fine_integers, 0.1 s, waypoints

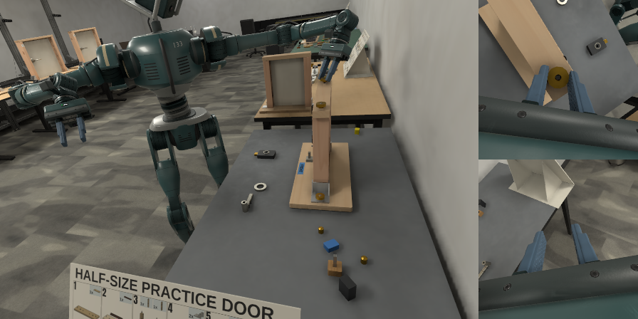R 525 -310 1116, 81 7 -58, 9 -100 0, 38. L 387 555 1087, 11 -50 -86, -97 -23 1, 28. Base. Camera 1360 -28 1378, -86 18 -48, 28 95 -14
52454,-30964,111551,-27569,-1311,-14179,3797,38682,55479,108715,21527,-16993,5822,2842,0,0,0

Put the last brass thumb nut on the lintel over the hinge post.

52421,-30906,111653,-27567,-1518,-14124,3797,38696,55622,108617,18941,-19384,5099,17,45,-31,3
